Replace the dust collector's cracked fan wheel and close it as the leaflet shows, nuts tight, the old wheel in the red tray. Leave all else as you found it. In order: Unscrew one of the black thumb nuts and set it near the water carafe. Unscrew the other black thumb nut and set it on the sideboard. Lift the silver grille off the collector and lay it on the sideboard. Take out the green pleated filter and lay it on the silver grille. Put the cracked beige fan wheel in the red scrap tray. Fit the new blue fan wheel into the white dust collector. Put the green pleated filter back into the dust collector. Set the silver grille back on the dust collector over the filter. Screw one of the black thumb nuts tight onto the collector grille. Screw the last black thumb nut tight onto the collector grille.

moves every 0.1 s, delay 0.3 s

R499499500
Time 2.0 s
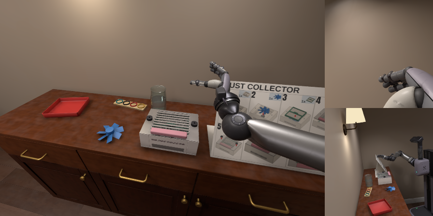C535 R535541359435493576571460558081t513490603i518589604m503590605r489590602e600552262 E501535

hold
Ri501500500r500491501
Rm501500500r500464495
Ri502500500m502500500r502447473
Rr502457456
Rr502481464
Rr501496482
Rr500499494
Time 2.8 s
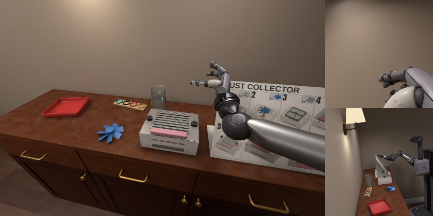C535 R535541359435493576571460558081t513490603i519589604m505590605r490543587e600552262 E501535

Rr500500495
R499498499
R499494499r500501498e500494500
R499487499e500488500
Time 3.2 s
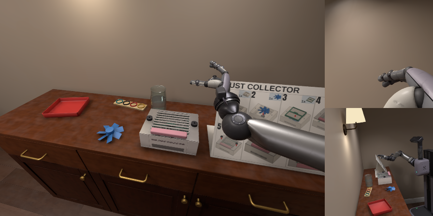C535 R535541359435493576571460558081t513489603i520589604m505590605r492533559e600552262 E501535

R498480499e500480500
R498474499e500476500
R498468500e500472499
R499467500e500472499
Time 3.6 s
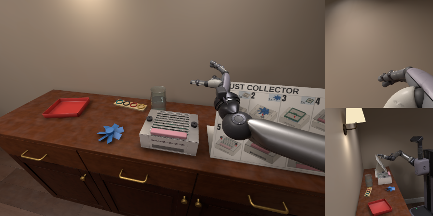C535 R535541359435493576571460558081t513489603i520589604m505590605r491534556e600551262 E501535

R499470500e500473499
R499473499e500474499
R499476500e500475500
R499475500e500475500
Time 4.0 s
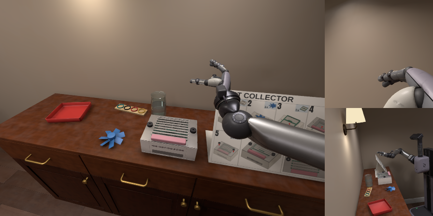C535 R535539359435493576571460558081t513489603i520589604m505590605r491534556e600552262 E501535

R499474500e500475500
R499475499e501476500
R499473499e501474500
R499472499e500473500
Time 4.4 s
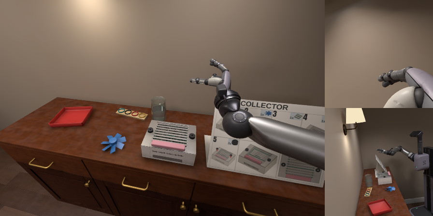C535 R535539359435493576571460558081t513489603i520589604m505590605r491534556e600550262 E501535

R499472500e500473500
R498474500e500474500
R498475500e500475500
R499475499e500476500
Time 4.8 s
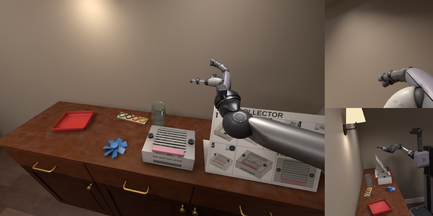C535 R535539359435493576571460558081t513489603i520589604m505590605r491534556e600550262 E501535

R499475499e501476500
R499478499e501476501
R499484500e501481501
hold
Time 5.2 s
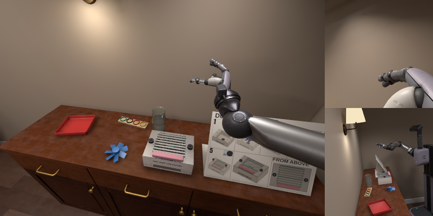C535 R535539359435493576571460558081t513489603i520589604m505590605r491534556e600551262 E501535

hold
hold
hold
R498498499
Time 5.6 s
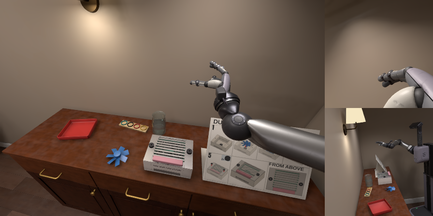C535 R535541359435493576571460558081t513489603i520589604m505590605r491534556e600552262 E501535

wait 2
B503506506
B507519517
B513533529
B517545540
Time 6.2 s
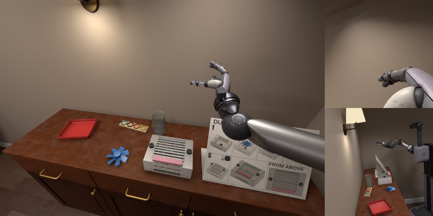C535 R535541359435493576571460558081t513489603i520589604m505590605r491534556e599552263 E501535

B520553547
B521557550
B521555549
B518550545
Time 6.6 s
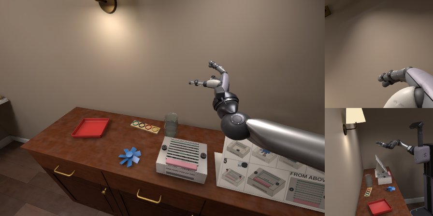C535 R534541359435493575571460558081t513489603i520589604m505590605r491534556e598552263 E501535

B515540537
B511528526
B505513513
hold
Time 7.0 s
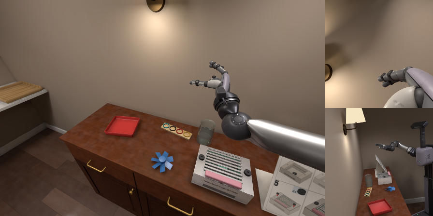C535 R535541359435494576571460558081t513489603i520589604m505590605r491534556e599552263 E501535

hold
hold
hold
hold
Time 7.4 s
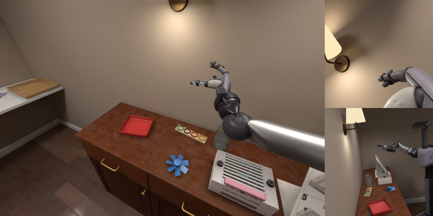C535 R535541358435493576571460558081t513489603i520589604m505590605r491534556e601552261 E501535

hold
hold
hold
R499501500499500501500
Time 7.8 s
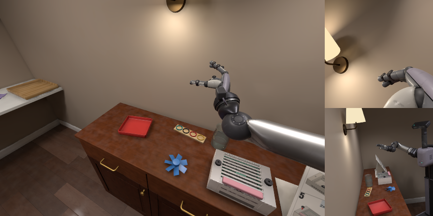C535 R535541359435493576571460558081t513489603i520589604m505590605r491534556e600552262 E501535

R500508502496502503500
R503519504491505506500
R508534506485509509500
R513549506478513512500e494493505
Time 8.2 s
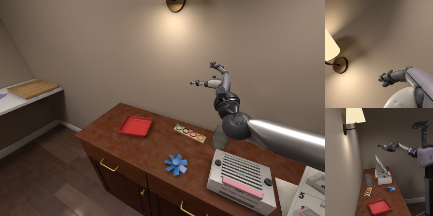C535 R535541359435493576571460558081t513489603i520589604m505590605r491534556e600552262 E501535

R519564503472518513500e492490506
R524577496467522513500e489488507
R529586485464527511500e489489508
R533590472462530508500e489489508
